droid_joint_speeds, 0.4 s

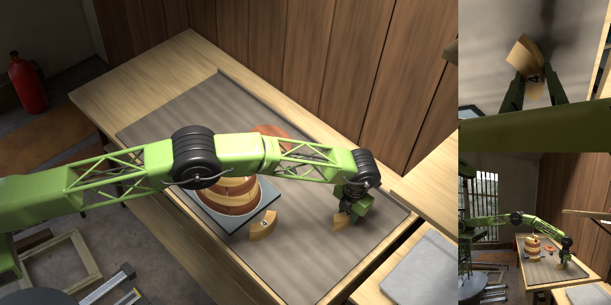R joints 19 73 39 0 67 -36, 1116 -369 34, 1 0 -100, 28 -96 0, 34. Torso joints 706. Base. Camera 430 -975 1372, 28 58 -77, 89 -45 -2

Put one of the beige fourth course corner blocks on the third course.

[-0.04, -0.28, 0.47, 0.00, -0.19, -0.22, 0.80, 0.000, 0.000, 0.000, 0.000]
